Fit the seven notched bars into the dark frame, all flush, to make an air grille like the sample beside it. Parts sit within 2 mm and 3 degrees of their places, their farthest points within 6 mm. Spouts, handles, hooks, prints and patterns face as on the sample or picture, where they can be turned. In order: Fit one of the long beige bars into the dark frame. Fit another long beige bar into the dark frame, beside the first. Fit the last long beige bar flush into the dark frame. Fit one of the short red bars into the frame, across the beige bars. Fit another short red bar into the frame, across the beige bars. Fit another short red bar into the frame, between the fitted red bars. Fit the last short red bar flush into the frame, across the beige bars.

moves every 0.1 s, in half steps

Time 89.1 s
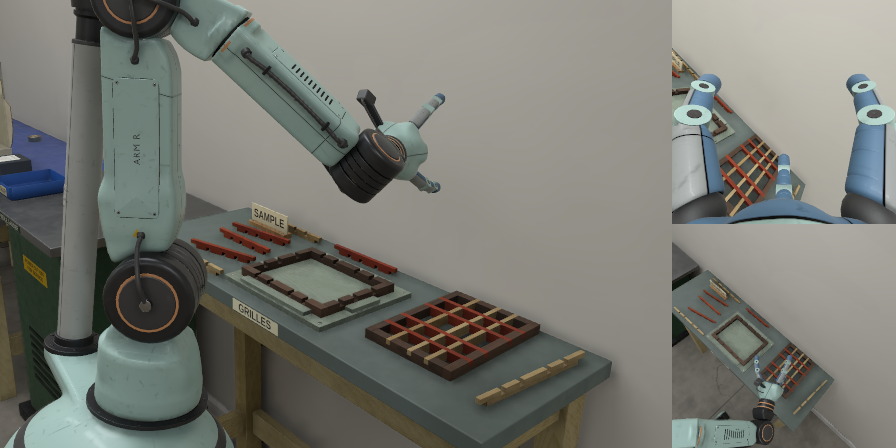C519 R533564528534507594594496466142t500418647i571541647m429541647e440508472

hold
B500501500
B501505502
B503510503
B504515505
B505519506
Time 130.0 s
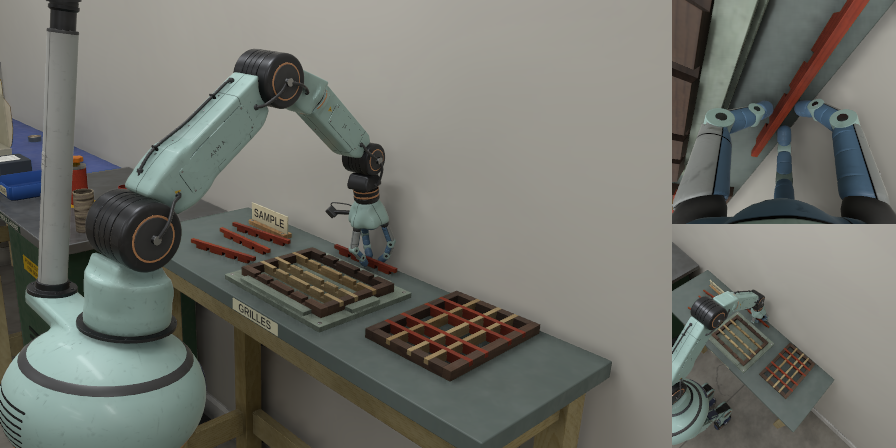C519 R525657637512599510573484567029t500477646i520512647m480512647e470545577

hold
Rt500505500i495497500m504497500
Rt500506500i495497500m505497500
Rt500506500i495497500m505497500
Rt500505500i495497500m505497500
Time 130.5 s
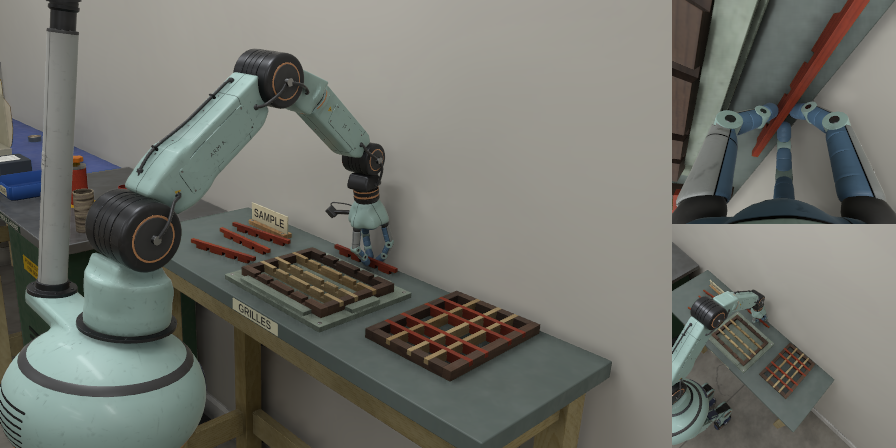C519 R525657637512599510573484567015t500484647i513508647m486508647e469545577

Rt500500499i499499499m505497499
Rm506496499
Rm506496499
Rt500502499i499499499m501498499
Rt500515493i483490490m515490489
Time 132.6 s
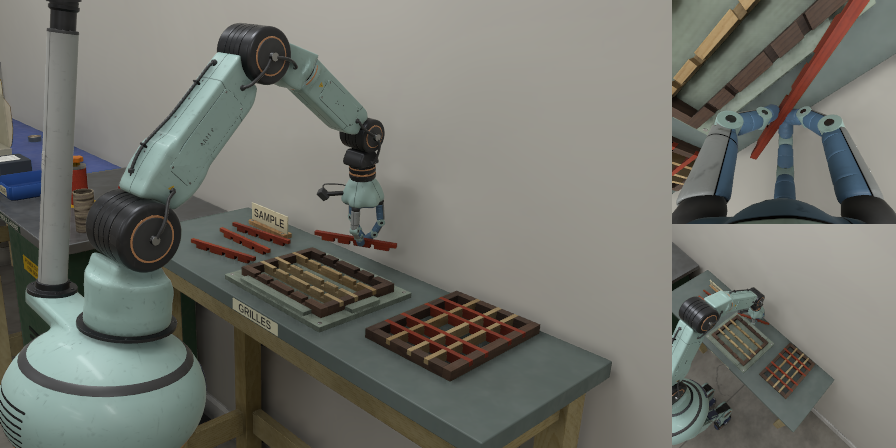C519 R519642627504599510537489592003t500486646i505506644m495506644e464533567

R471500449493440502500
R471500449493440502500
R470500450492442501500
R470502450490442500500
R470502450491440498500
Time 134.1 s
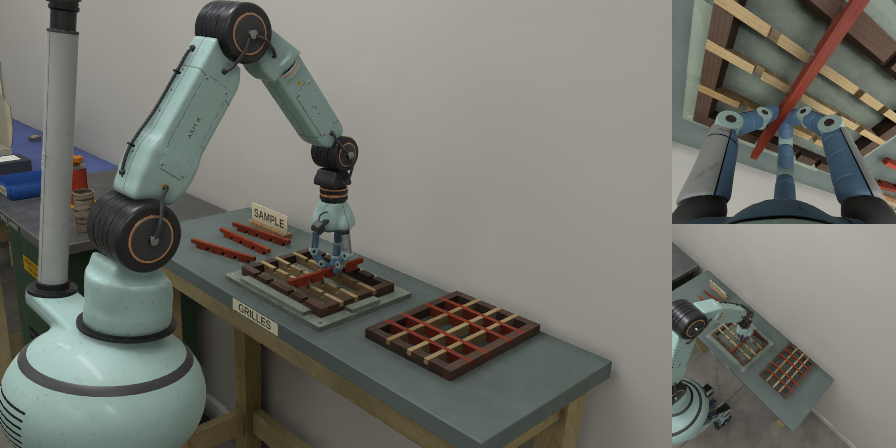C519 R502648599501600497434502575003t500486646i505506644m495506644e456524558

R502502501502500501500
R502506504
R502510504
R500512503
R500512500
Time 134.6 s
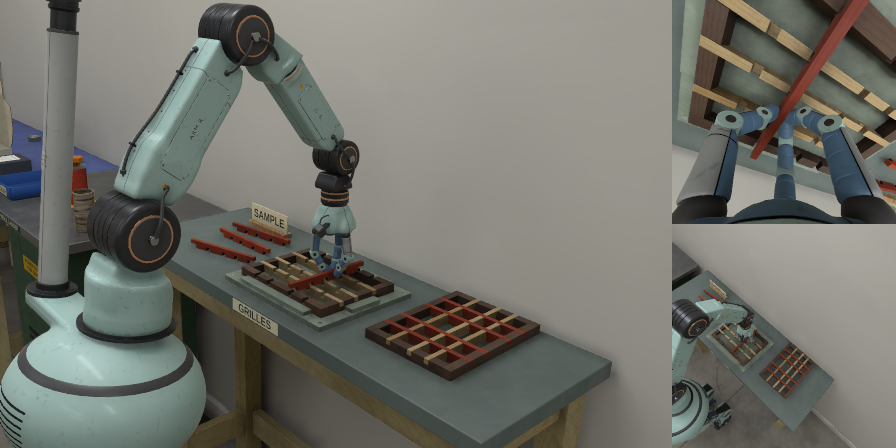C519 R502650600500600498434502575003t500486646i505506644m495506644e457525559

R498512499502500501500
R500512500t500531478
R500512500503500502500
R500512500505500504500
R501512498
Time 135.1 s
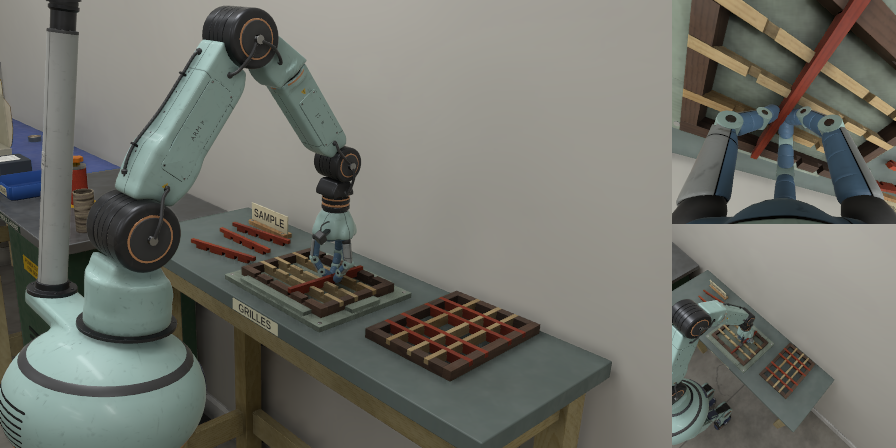C519 R502653600498600501434498575003t500486645i505506644m495506644e459526559

R500512500502500501500
R500514500
R500514500498500499500
R500516500497500498500
R500520500
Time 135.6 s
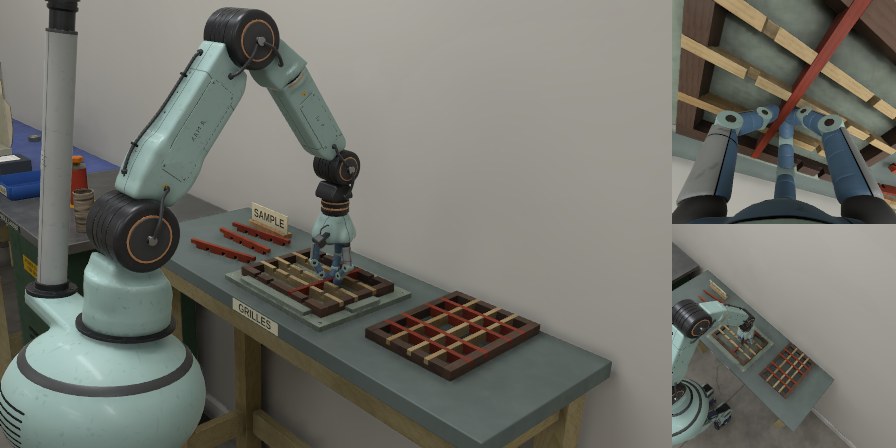C519 R502655600499600501434499575003t500486645i505506644m496506644e460527560

R500524500496500499500
hold
hold
R502512501t500524485i475483477m525483476
R502502501t500509496i490494494m510493494
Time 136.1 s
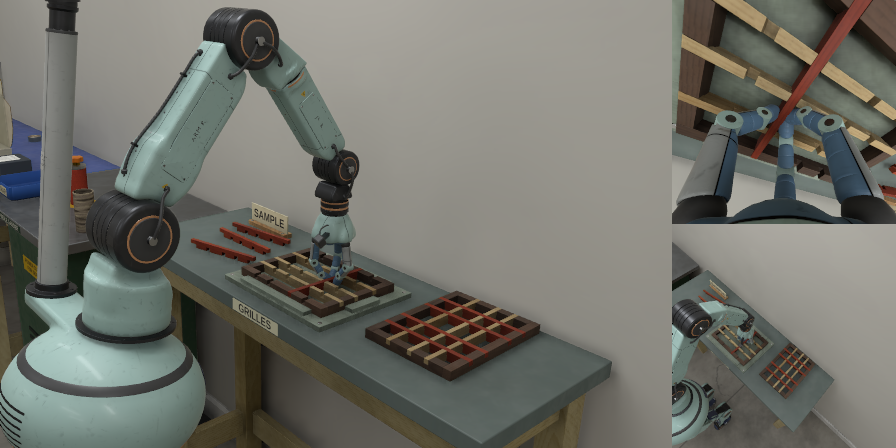C519 R502655600500600500433500575003t500486646i505506644m496506644e460527560

R500500500t500499500i501500500m499500500
Rt500497500i502501500m497501500
hold
hold
R502488501t500495500i507503501m492504501
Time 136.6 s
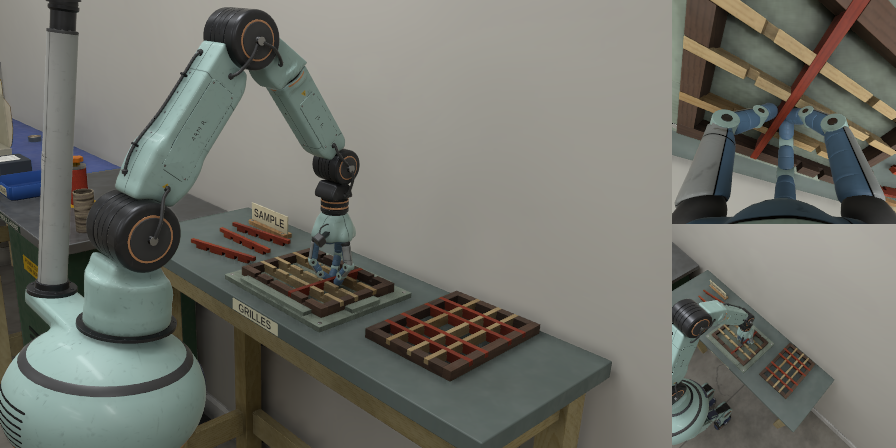C519 R502654599499600499434500575009t500483646i507507644m494507644e459526560

R502472501t500494501i509503502m487505502
R496456505500504500500i509503502m488504502
R489448512500510500500t500499500i506502501m493502501
R477456525500518500500t500501500i504501501m497500501
R465472541500528500500t500501500
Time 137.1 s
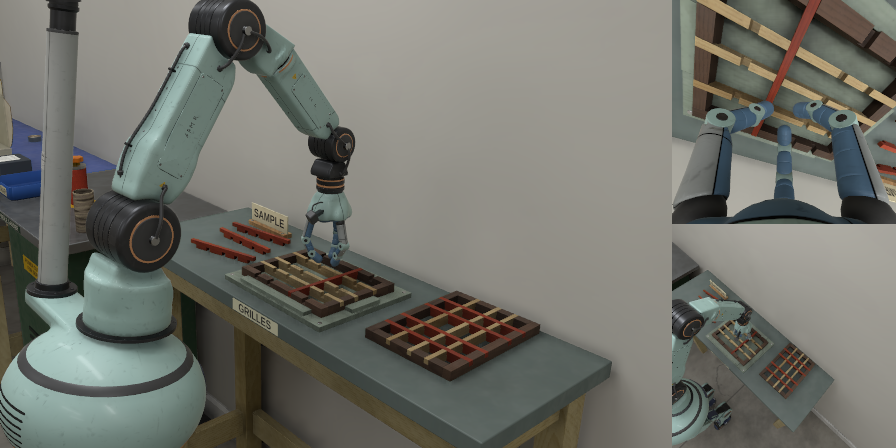C519 R499643604500600499442500581027t500478646i518511646m481511646e454522557

R451486560500542500500
R440496575500552500500i501500500
R434500580500556500500
R431500583502560501500
R430500585502560501500
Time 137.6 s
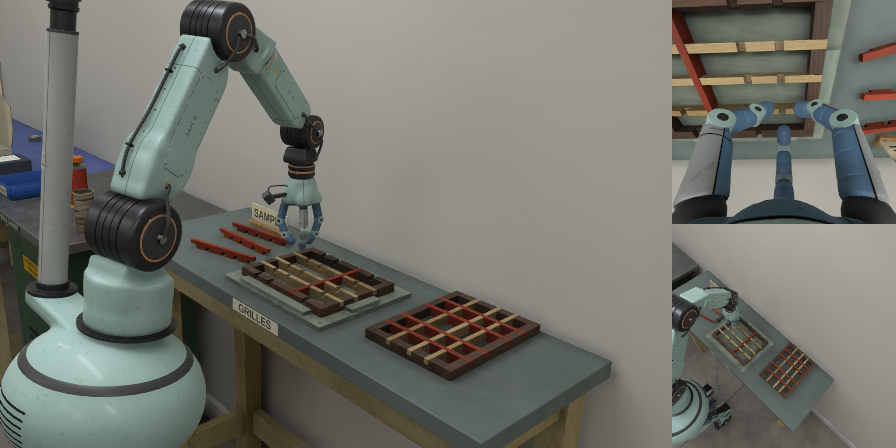C519 R481642625500600499489501599027t500478647i519511646m481511647e449524564

R428500584502560501500
R430502582502558501500
R430502585503560500500
R430504585501560498500
R431508583500560500500
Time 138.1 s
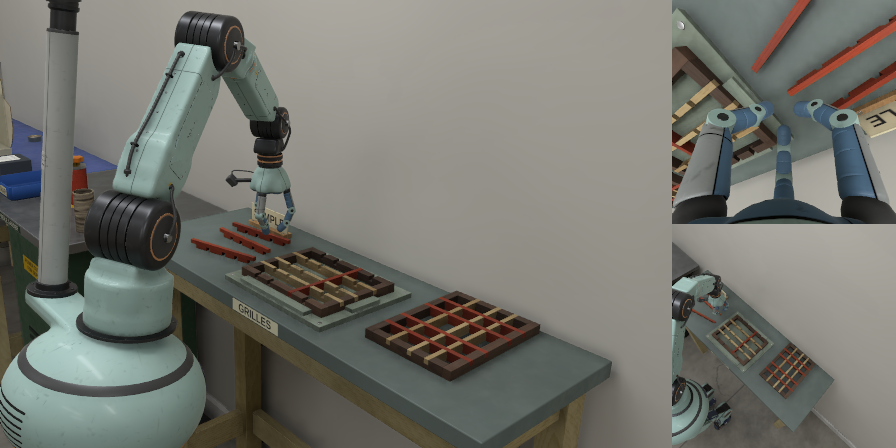C519 R462643648500600499543501590027t500478647i519511646m481511647e443530577

R437516575502554501500
R446520567502548501500
R459522549502536501500
R470522535503526500500
R482516521503516500500
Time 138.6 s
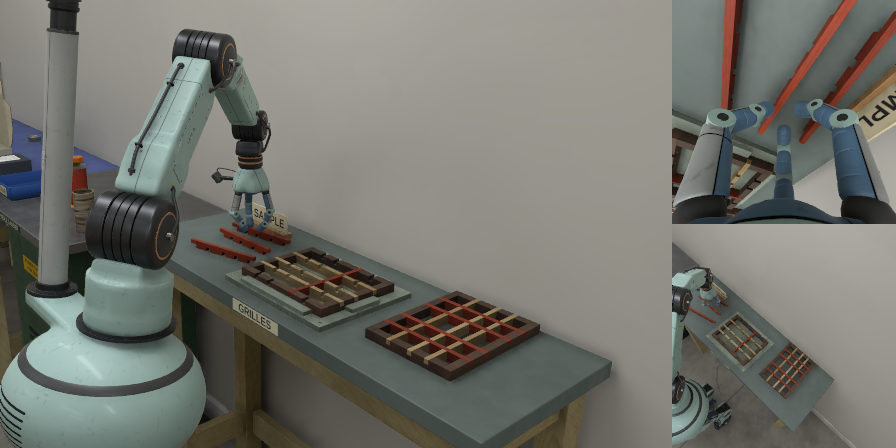C519 R450648663500600500572500570027t500478647i519511646m481511647e438538589

R492510511
R498504503500502500500
hold
R500500500
hold
R502504501
R500518500
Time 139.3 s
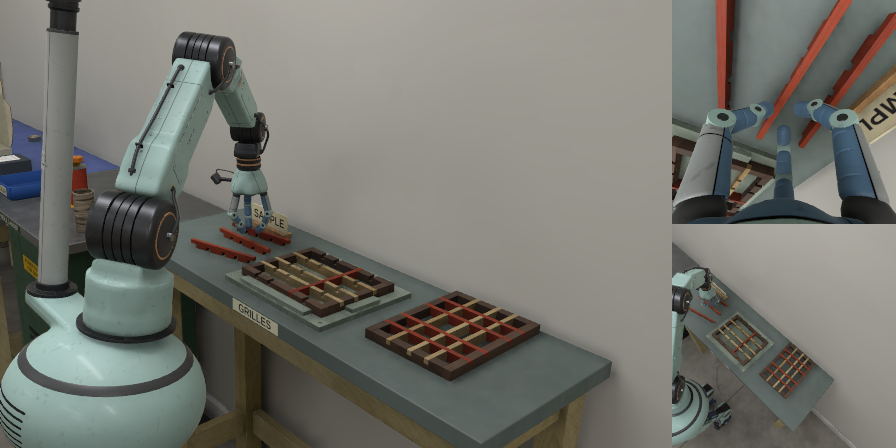C519 R450649664500600500573500568027t500478647i519511646m481511647e438540590

R499532502502500501500
R499534502
R500528500
R500520500
R500512500
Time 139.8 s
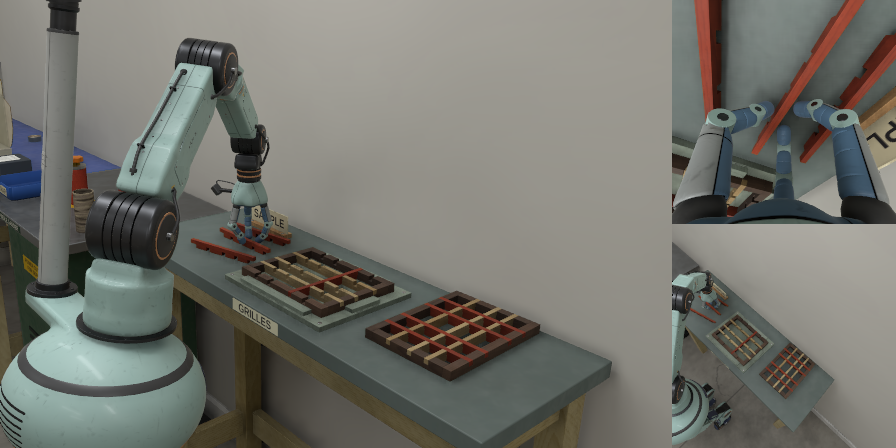C519 R449657664500600500573500568027t500478647i519511646m481511647e438543593

R500506500
hold
hold
Rt500505500i496498500m505497500
hold
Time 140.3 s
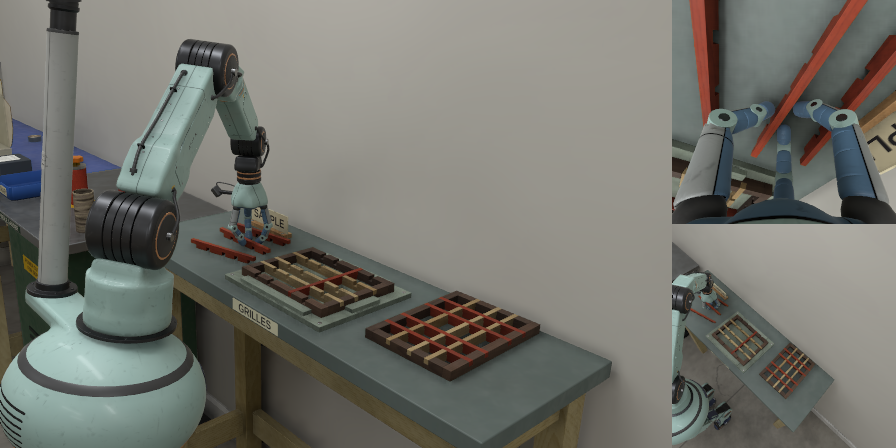C519 R449657664500600501573500568023t500481647i517510646m483510647e438543593

Rt500505500m505497500
Rt500505500i496498500m505497500
Rt500505500i496498500m505497500
Rt500500499i496498500m505497499
Rt500499499i496497500m501499499
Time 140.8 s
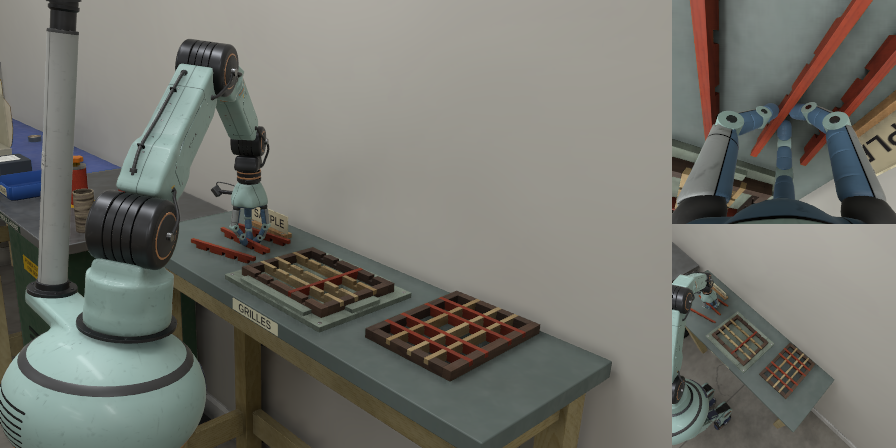C519 R449657664500600501573500568014t500484647i512508647m488507647e438543593

Ri496497500
Ri495497500
Ri495496500
Ri495496499
Ri498498499m501499500
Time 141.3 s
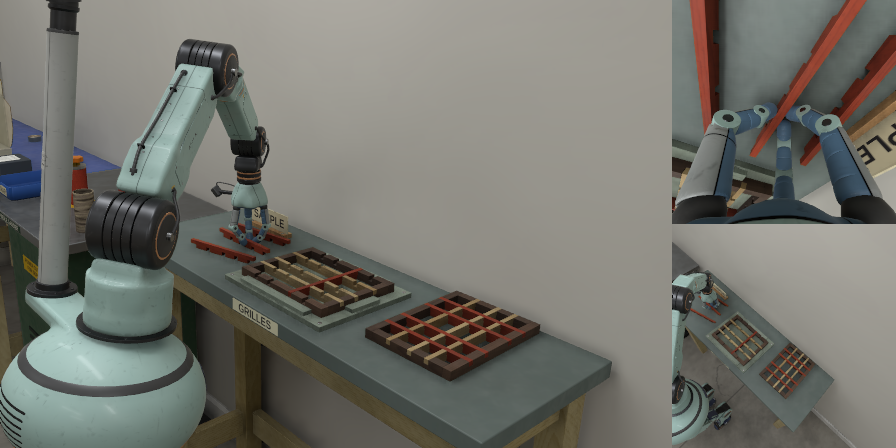C519 R449657664500600501573500568011t500482647i508506648m488507647e438543593

Rt500513494i483489488m516491490
Rt500526485i470482473m530483476
Rt500533477i465478461m535479465
Ri467478464m532481468
Rt500531479i466478463
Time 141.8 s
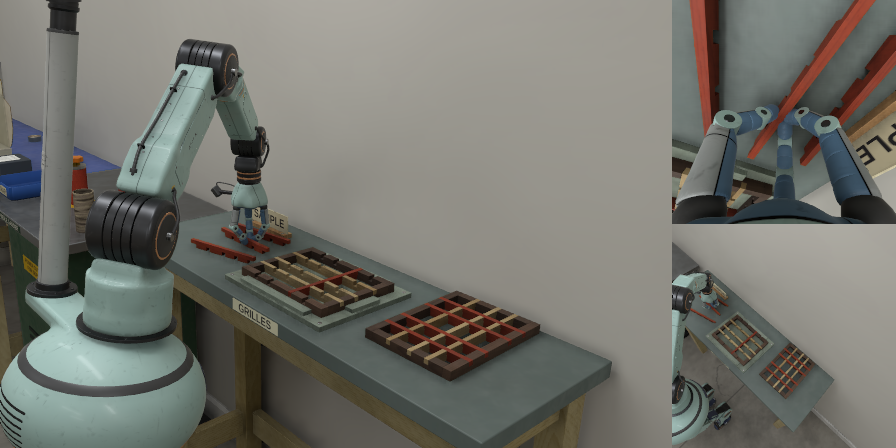C519 R449657664500600500573500568003t500485645i504505645m494505644e438543593

hold
hold
R500484500
R501468498
R504456495500496500500
R506448492500490500500
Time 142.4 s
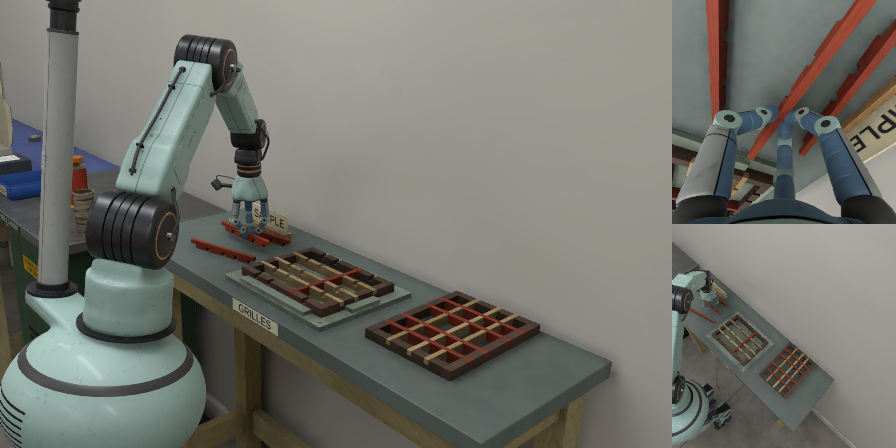C519 R450651663500600501572500569003t500486645i504505645m494505644e438540591

R513448482500482500500
R523456472500472500500
R531474461499458502500
R538490451499446502500
R542498446499442502500
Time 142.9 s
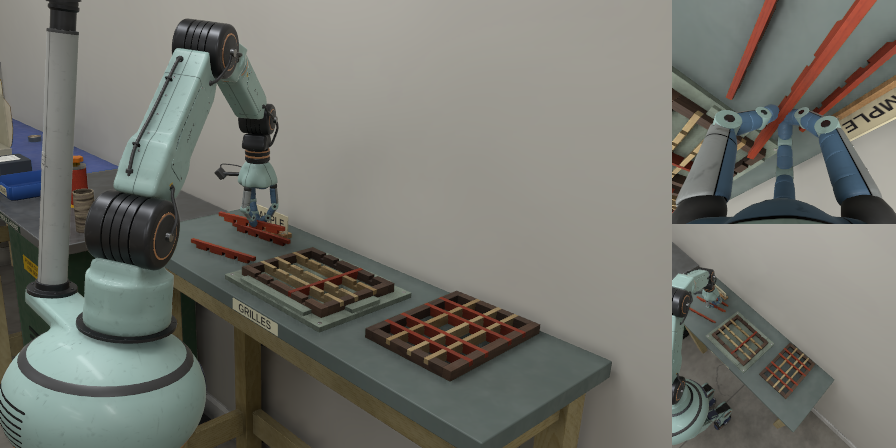C519 R456642655499600501547500589003t500486645i504505645m494505644e440533582

R543498445497440500500
R543500445498440499500
R544502443500438500500
R543500445499438502500
R544500443497438500500
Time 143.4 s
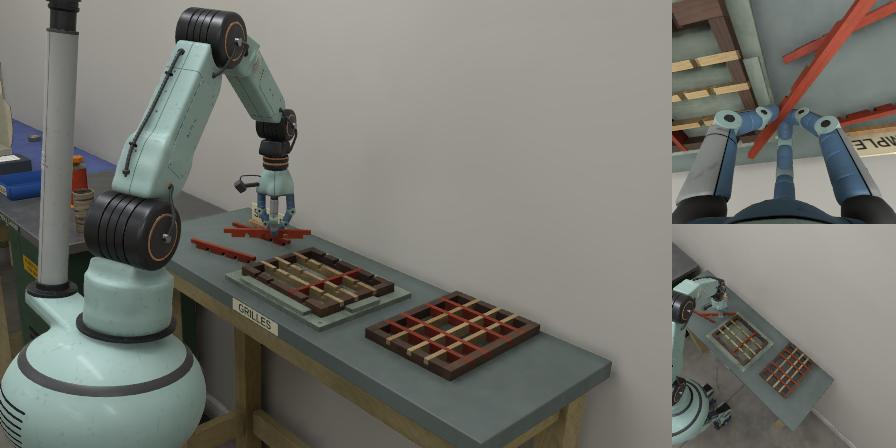C519 R468642639498600500491500600003t500486645i504505645m494505644e445527573

R543502445498440499500
R543504445498440499500
R538512448498444499500
R533518455497450500500
R527518467497462500500
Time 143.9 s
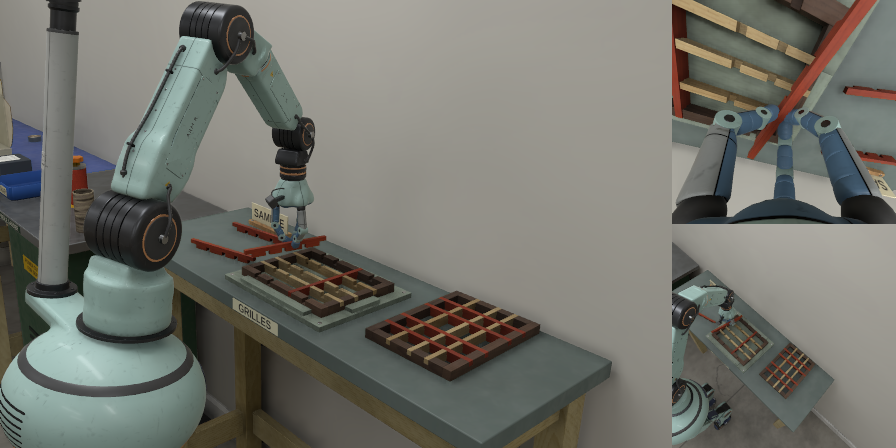C519 R479644625499600498442501581003t500486645i504505645m494505644e448525567

R519518477498474499500
R511516486500486500500
R505510494500492500500
R501504498
R500502500
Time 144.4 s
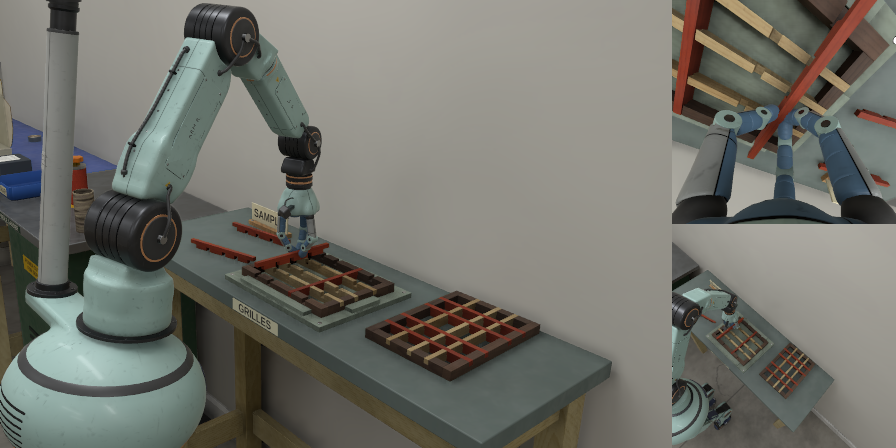C519 R482648621499600498431501572003t500486645i504505645m494505644e450526567

hold
hold
R502502501
R500506503
R500510503
R500512500
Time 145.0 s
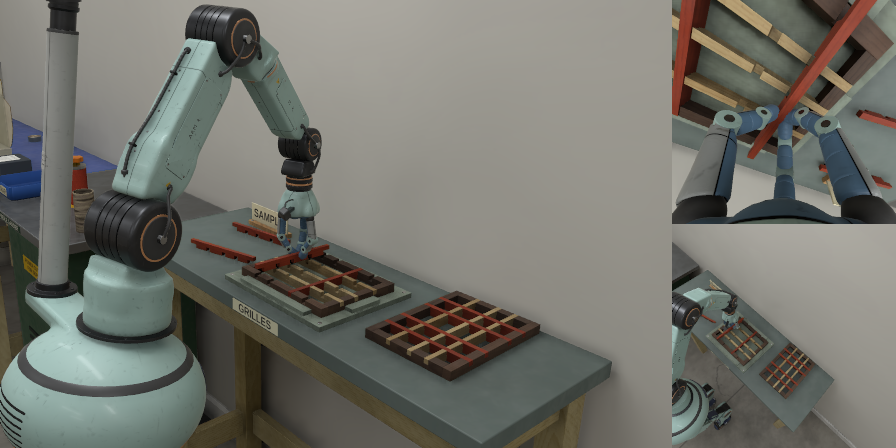C519 R482649622499600497431501572003t500486645i504505645m494505644e450526568

R500512500502498501500
R500512500
R500512500502500501500
R500512500503500502500
R501512498503500502500
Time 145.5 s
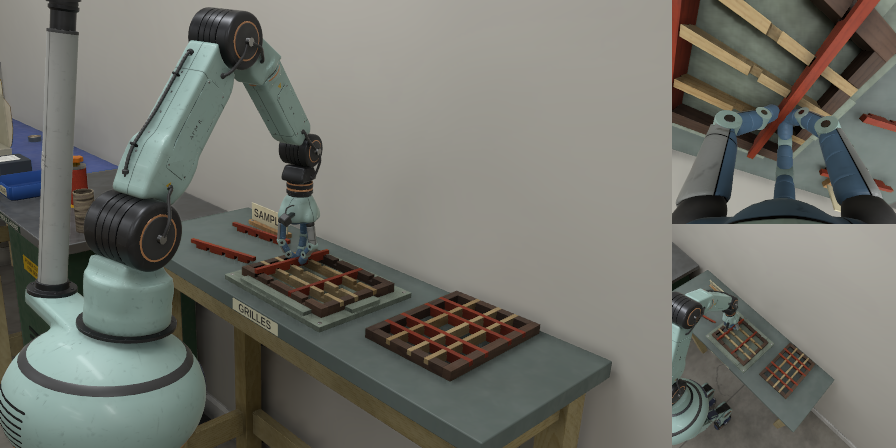C519 R482652622498600499430499572003t500486645i504505645m494505644e452527569

R501512498503500502500
R500512500
R500512500
R500514500498500499500
R499514502497500498500
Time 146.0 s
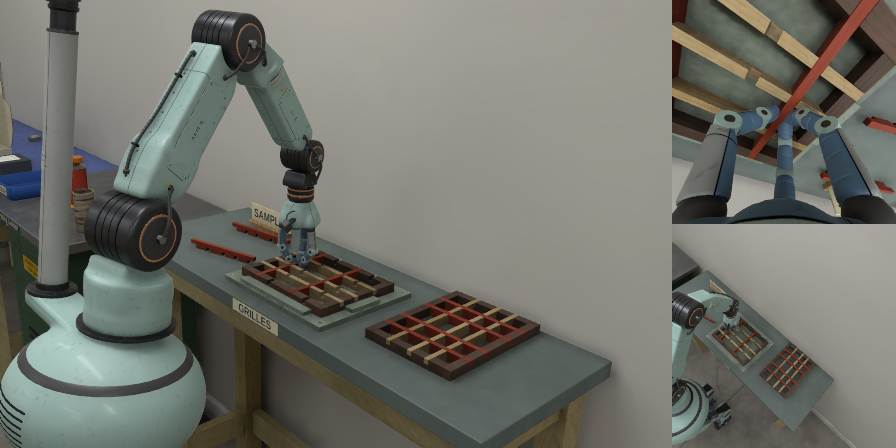C519 R482655621498600500430498572003t500486645i504505645m494505644e453528570

R499516502
R500520500498500499500
R500522500
hold
hold
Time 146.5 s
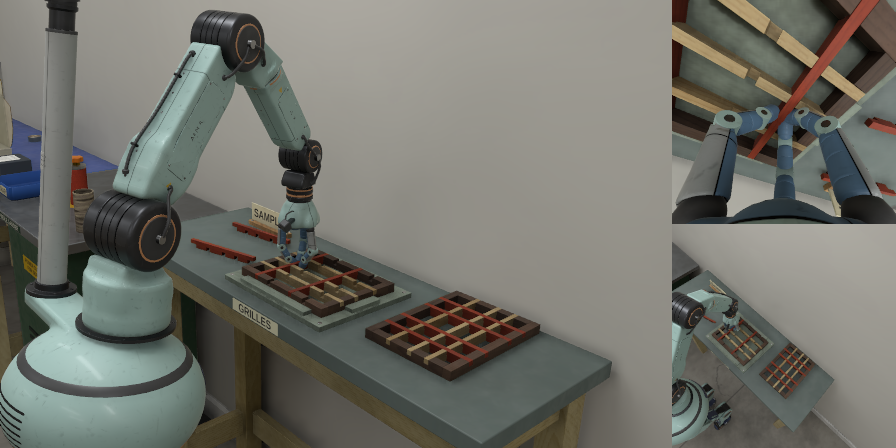C519 R482655622499600500430499572003t500486645i504505645m494505643e452529570

R500510500t500516491i480487484m518489486
R500502500t500499500i499500500m501500500
R500500500t500498500i502501500m498501500
R500500500498500499500t500498500
hold
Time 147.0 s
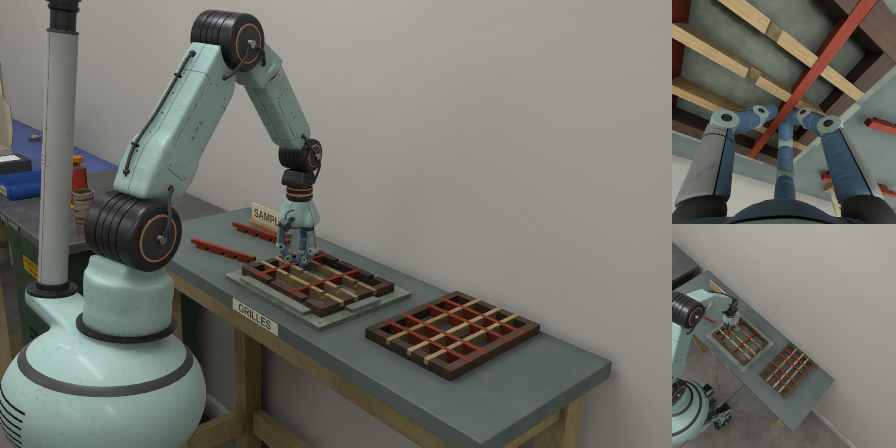C519 R482655622499600499430500572008t500483645i505507646m493507644e452528570

hold
R500488500t500495500i507503500m494503501
R499470502t500494501i512504501m490504502
R498454506500504500500i512504501m491503502
R495448514500510500500t500500501
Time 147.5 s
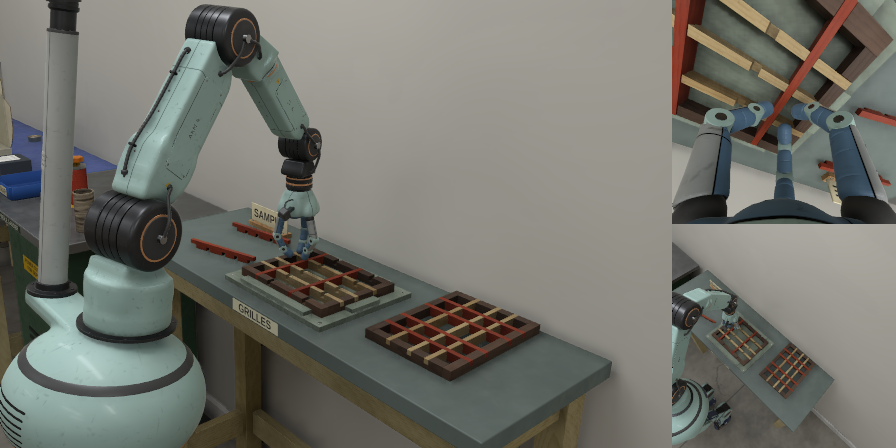C519 R482647622499600499432500573025t500477646i516511646m484510645e450526567

R488458526500520500500t500501500m497501501
R482472541500532500500t500501500i502500500m498501501
R474486563500546500500
R467496578500558500500
R464502586500564500500
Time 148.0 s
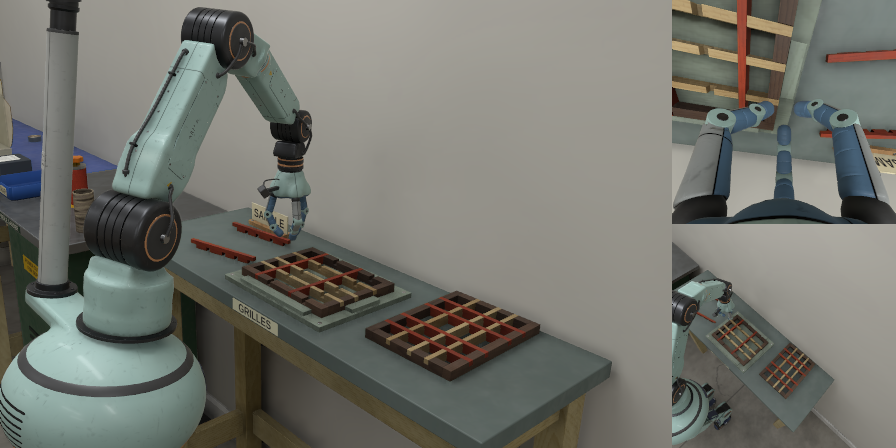C519 R475642638499600499466501594027t500478646i519511646m482511646e447528572

R466502587503564500500
R465500588503566500500
R462500589501566498500
R462504589501566498500
R464510586503564500500
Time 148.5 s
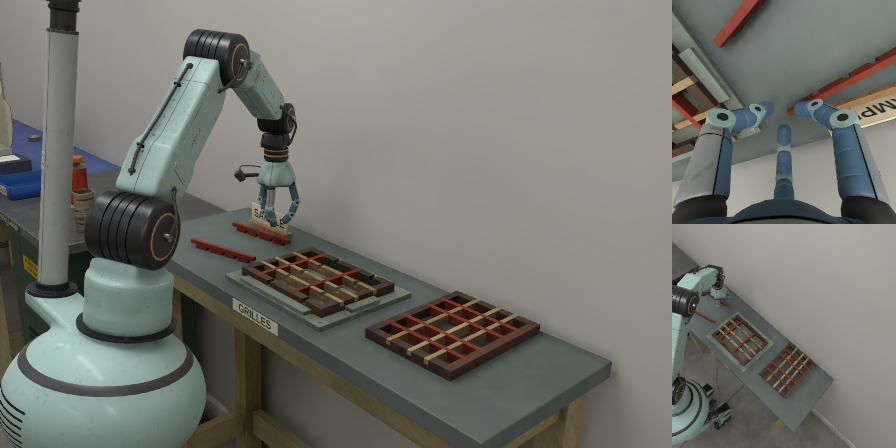C519 R465643662500600499527501596027t500478646i519511646m482511646e444538586

R466516580503560500500
R472520569500552500500
R478522553500540500500
R484520538503528500500
R491514523503516500500
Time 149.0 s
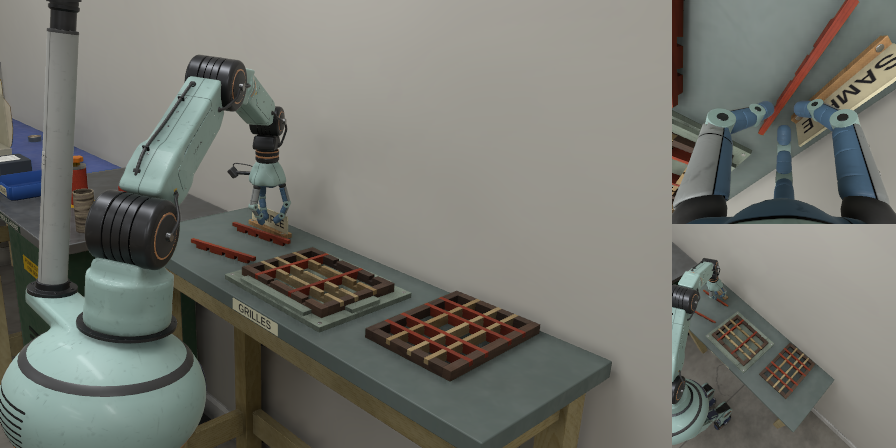C519 R459648677500600500562500579027t500478646i519511646m482511646e442551598

R496510512502508501500
R499506504500504500500
hold
hold
hold
R500518500
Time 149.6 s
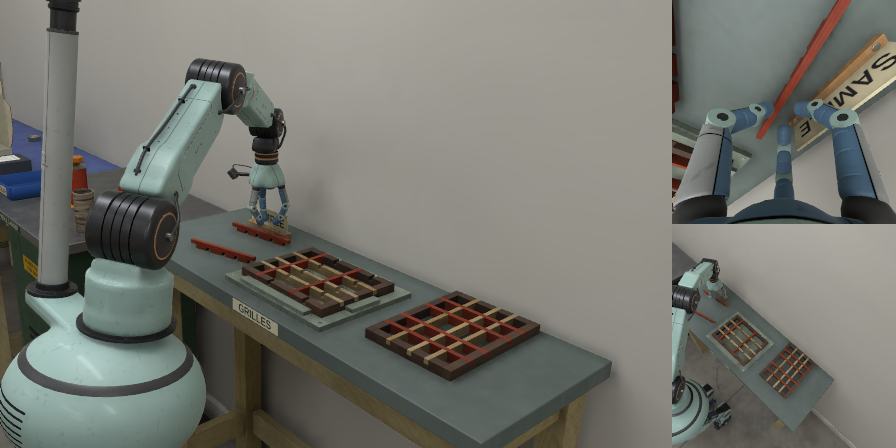C519 R459649678500600500564500577027t500478646i519511646m482511646e442553599

R497534500502500501500
R499536502
R500528500
R500520500
R500512500
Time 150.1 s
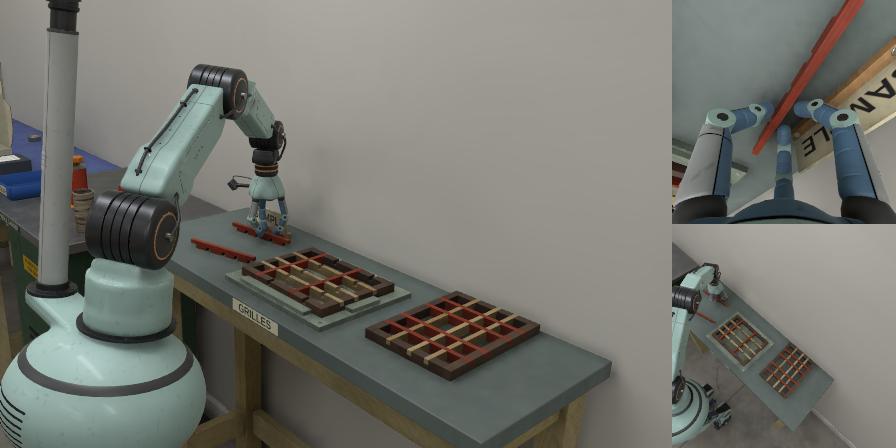C519 R459657678500600500564500577027t500478646i519511646m482511646e442556601

R500506500
hold
hold
Rt500504500i496498500m504498500
hold
Rt500504500i496498500m504497500
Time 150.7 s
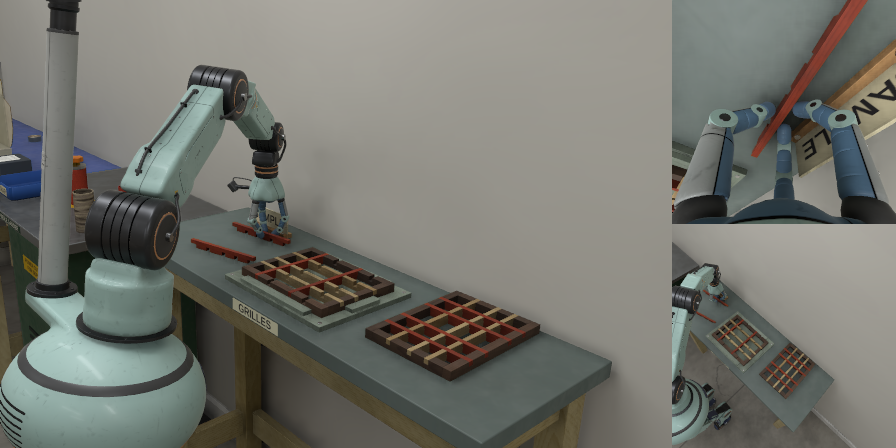C519 R459657678500600500564500577022t500481646i517510646m484510647e442556601

Rt500504500i496498500m504497500
Rt500504500i496498500m504497500
Rt500505500i496497500m504497500
Rt500499500i496497500m501500500
Ri496497500
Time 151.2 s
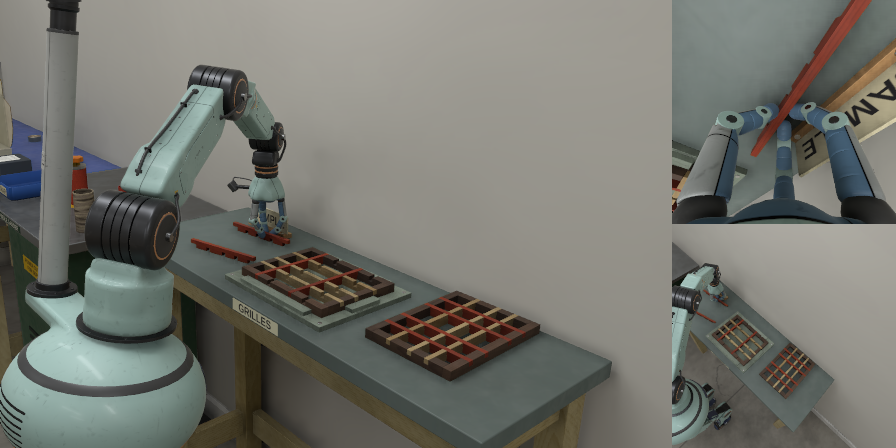C519 R459657678500600500564500577014t500485647i513508647m487508647e442556601

Ri495496499
Ri495496499
Rt500508497i492495495m508495496
Rt500521489i478487483m524486483
Rt500531480i468481469m534480470
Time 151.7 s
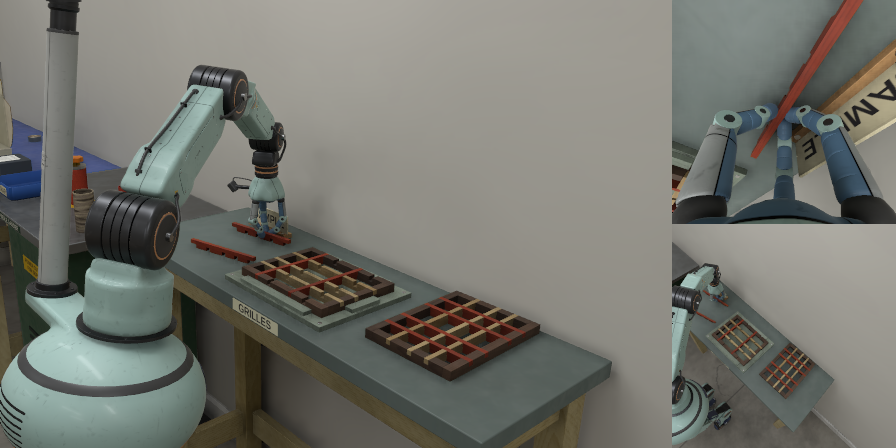C519 R459657678500600500564500577005t500484646i506506645m493505644e442556601

Rt500533477i468478466m531480469
Rt500531478i467478465m531480468
hold
Rt500530479
hold
hold
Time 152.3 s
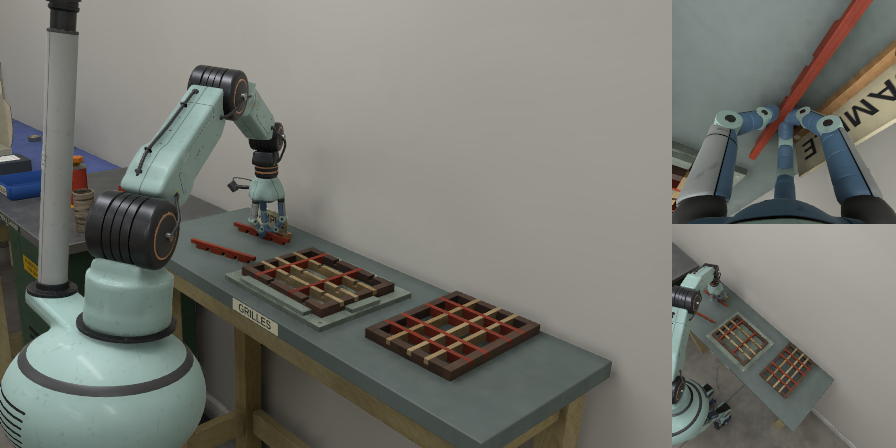C519 R459657678500600500564500577003t500486645i505506644m495506644e442556601

R500486500
R501470498500498500500
R503454492500496500500
R507446483500490500500
R517446467500480500500
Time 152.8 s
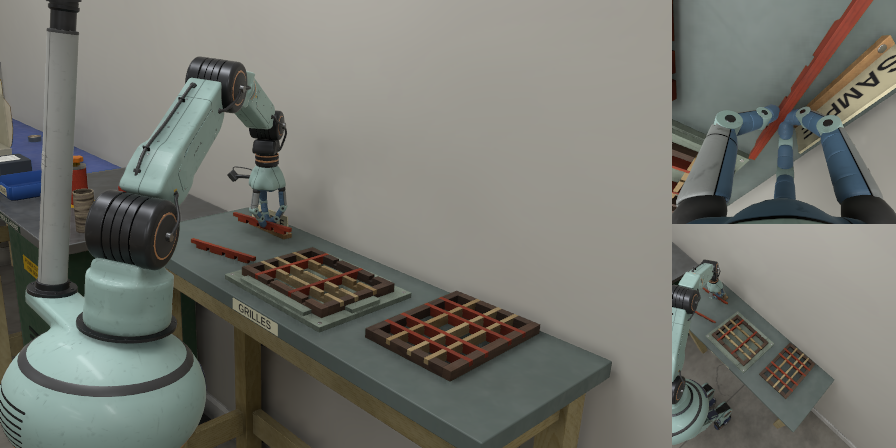C519 R459648677500600501561500580003t500486645i505506644m495506644e442551598

R524456451500470500500
R533474428499456502500
R542490412497444500500
R548498401497438500500
R549500400497436500500
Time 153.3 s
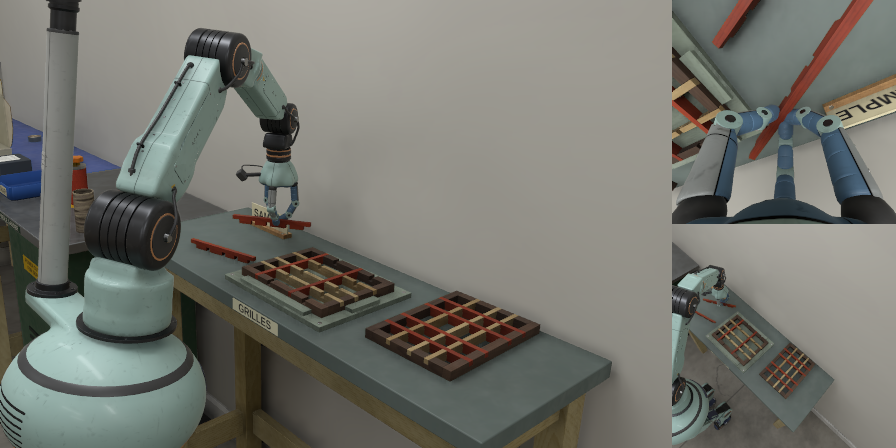C519 R469642657499600500521500598003t500486645i504506644m495506644e446536584

R549500397497434500500
R547500398497436500500
R548502401497436500500
R547506403497438500500
R545512409497442500500
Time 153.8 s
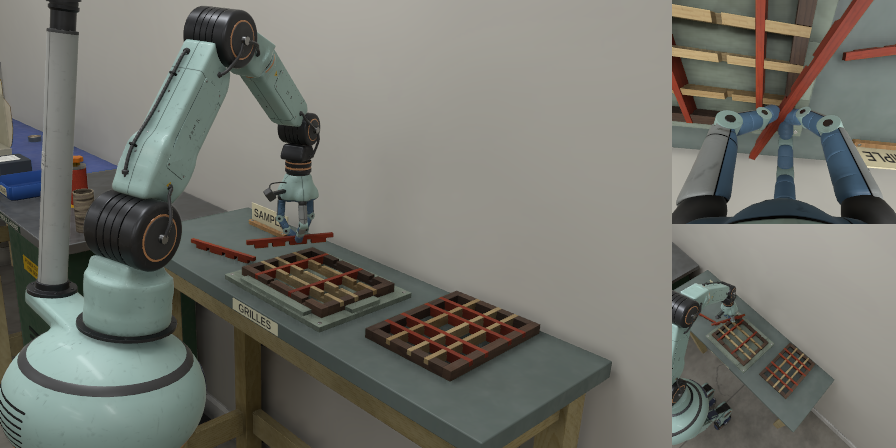C519 R482643629499600499462501592003t500486645i504506644m495506644e449526568

R538516421497448500500
R529518440498460499500
R520518455498472499500
R512514474498482499500
R507510488
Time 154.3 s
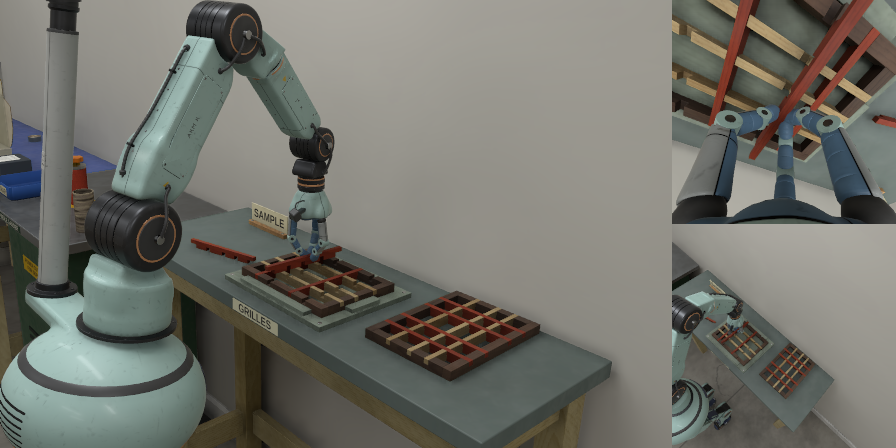C519 R489647613500600498433501574003t500486645i504506644m495506644e452524563

R504506495498498499500
hold
hold
hold
R499504502502498501500
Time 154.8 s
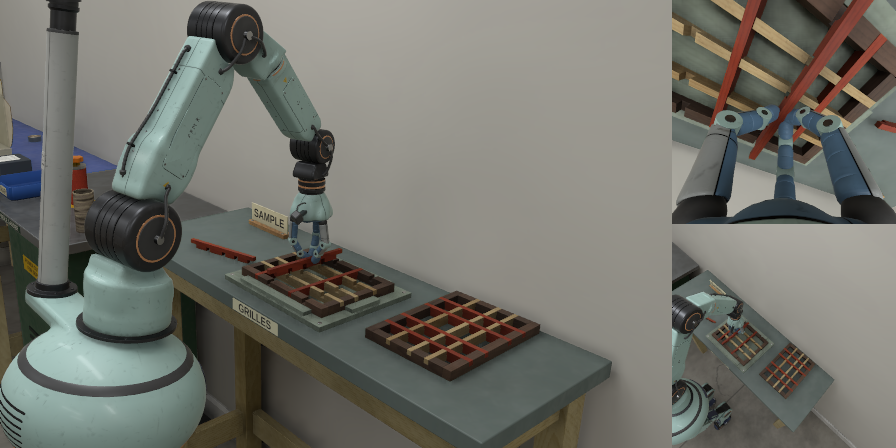C519 R490648613500600497432502574003t500486645i504506644m495506644e452524563

R500508503502498504500
R502510501
R500512500
R500512500
R500512500
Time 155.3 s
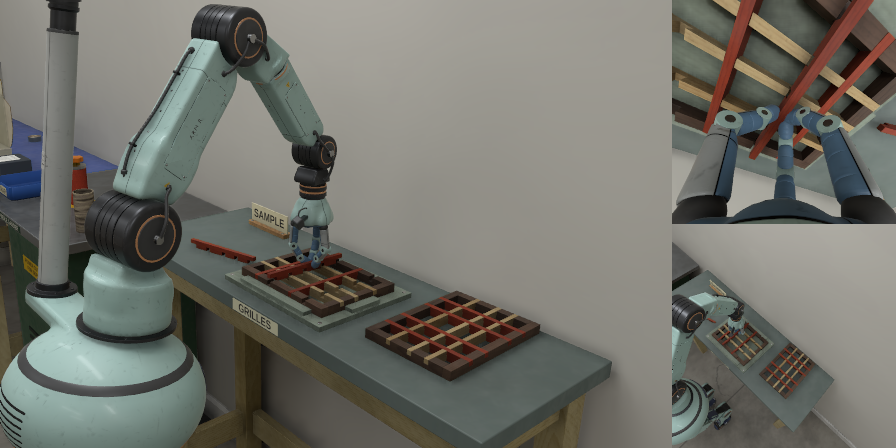C519 R490651613498600498432500573003t500486645i504506644m495506644e454526564

R500512500502500501500
R500512500503500502500
R500512500505500504500
R500512500
R500512500502500501500
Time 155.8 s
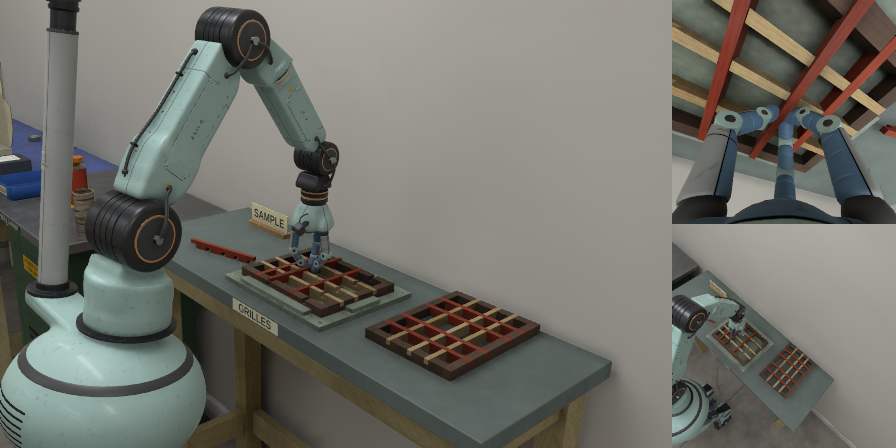C519 R490654613497600501432497573003t500486645i504506644m495506643e455527565

R500514500
R500514500498500499500
R499514502497500498500
R499518502497500498500
R499522502
